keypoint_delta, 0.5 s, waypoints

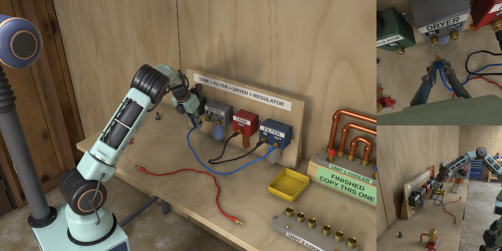R 0 829 1370, 27 91 33, 77 0 -64, 16. Base. Camera 992, -2 52 85, 100 4 0

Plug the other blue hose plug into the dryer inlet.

R516496512512499490487499511 B500500500
